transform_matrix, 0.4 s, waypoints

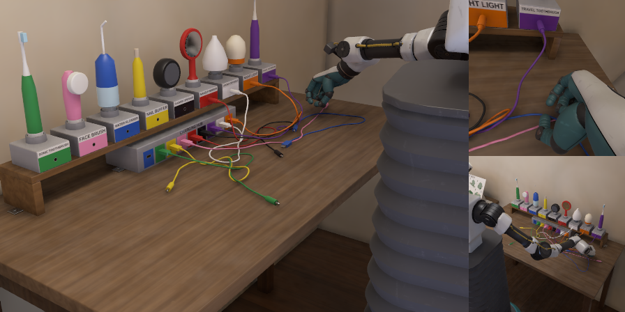R 479 -594 33, 26 32 -91, 77 -64 0, 6, tips 18 32 107, 18 62 108, 6 43 74, -10 40 66, -21 39 59. Base. Camera -22 953 533, 41 -83 -38, -90 -44 -1
matrix: 0.582 0.771 0.261 0.479 0.702 -0.637 0.317 -0.594 0.411 -0.002 -0.912 0.033; gripper: 0.006; thumb: 0.018 0.032 0.107; index: 0.018 0.062 0.108; middle: 0.006 0.043 0.074; ring: -0.010 0.040 0.066; little: -0.021 0.039 0.059
base: 0.000 0.000 0.000

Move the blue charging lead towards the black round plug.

matrix: 0.578 0.776 0.253 0.496 0.710 -0.630 0.314 -0.574 0.403 -0.002 -0.915 0.003; thumb: 0.018 0.032 0.106; index: 0.017 0.062 0.107; middle: 0.007 0.043 0.074; ring: -0.010 0.040 0.065
